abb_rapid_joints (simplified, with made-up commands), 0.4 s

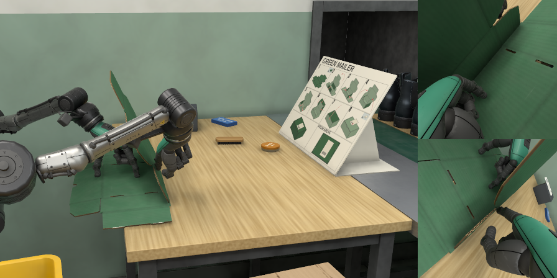R joints 33 30 -13 90 67 -88 -88, 537 -217 804, 32 -2 -95, -13 99 -7, 0, tips 33 78 94, 26 139 103, 6 40 64, -10 38 59, -22 38 55. L joints 14 13 -38 116 6 -72 14, 433 -10 764, 6 -2 -100, -87 49 -6, 65, tips 16 11 122, 16 -96 126, 6 -43 74, -10 -40 67, -22 -39 60. Torso joints 226. Base. Camera 231 -1189 1211, 34 89 -29, 93 -36 0
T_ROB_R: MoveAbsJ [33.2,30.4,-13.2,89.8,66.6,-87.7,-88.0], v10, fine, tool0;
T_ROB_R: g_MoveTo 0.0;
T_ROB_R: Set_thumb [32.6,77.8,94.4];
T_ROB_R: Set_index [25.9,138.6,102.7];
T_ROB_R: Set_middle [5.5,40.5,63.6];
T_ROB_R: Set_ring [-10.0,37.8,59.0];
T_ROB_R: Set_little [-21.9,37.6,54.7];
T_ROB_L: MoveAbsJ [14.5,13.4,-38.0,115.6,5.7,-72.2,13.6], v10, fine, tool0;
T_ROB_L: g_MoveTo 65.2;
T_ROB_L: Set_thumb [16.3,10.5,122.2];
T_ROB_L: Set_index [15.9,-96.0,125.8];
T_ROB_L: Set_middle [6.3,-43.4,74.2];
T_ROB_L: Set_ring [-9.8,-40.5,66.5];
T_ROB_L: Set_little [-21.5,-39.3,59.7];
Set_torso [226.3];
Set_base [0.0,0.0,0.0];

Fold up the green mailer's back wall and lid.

T_ROB_R: MoveAbsJ [36.8,26.7,-9.6,74.5,74.6,-84.1,-100.6], v200, fine, tool0;
T_ROB_R: Set_thumb [32.7,77.8,94.3];
T_ROB_R: Set_index [36.7,135.9,104.7];
T_ROB_R: Set_middle [5.5,40.4,64.0];
T_ROB_R: Set_ring [-9.9,37.0,59.5];
T_ROB_R: Set_little [-21.6,37.8,54.7];
T_ROB_L: MoveAbsJ [14.2,13.6,-38.1,115.0,5.8,-71.4,13.4], v10, fine, tool0;
T_ROB_L: g_MoveTo 50.1;
T_ROB_L: Set_thumb [14.3,7.5,122.2];
T_ROB_L: Set_index [16.0,-91.1,127.8];
T_ROB_L: Set_middle [6.1,-43.5,74.0];
T_ROB_L: Set_ring [-9.3,-40.6,66.6];
T_ROB_L: Set_little [-21.0,-39.1,59.5];
